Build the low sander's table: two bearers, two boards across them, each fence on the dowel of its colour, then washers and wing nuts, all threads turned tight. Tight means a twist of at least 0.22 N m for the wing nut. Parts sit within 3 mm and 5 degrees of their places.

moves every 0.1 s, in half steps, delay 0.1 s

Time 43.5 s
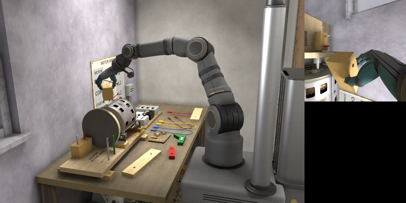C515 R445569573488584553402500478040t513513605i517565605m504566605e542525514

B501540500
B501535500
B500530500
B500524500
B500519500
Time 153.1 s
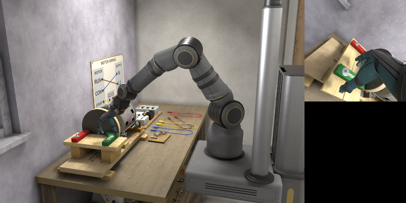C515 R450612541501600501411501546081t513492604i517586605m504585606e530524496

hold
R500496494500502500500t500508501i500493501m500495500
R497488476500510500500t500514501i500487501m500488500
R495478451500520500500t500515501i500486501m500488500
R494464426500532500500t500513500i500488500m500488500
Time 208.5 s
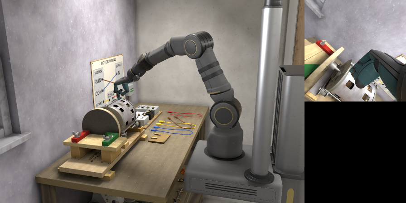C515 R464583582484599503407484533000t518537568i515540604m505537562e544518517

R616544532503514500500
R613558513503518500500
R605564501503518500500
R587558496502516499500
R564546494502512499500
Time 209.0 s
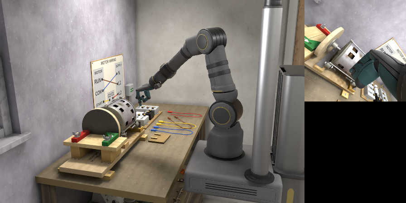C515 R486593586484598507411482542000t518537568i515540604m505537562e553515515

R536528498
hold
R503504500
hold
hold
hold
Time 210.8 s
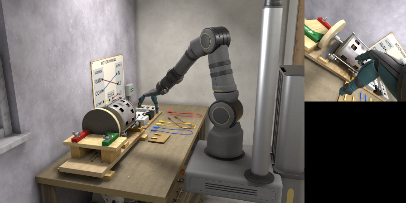C515 R493598585485598508413483546081t513490603i518589604m503589605e556515514

hold
hold
hold
hold
hold
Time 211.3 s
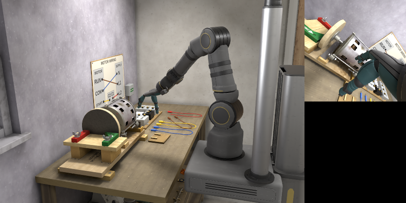C515 R493598585485598508413483546081t513490603i518589604m503589605e556515514

hold
hold
hold
hold
hold
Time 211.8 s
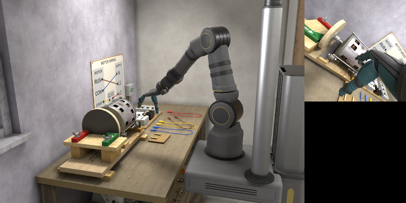C515 R493598585485598508413483546081t513490603i518589604m503589605e556515514

done
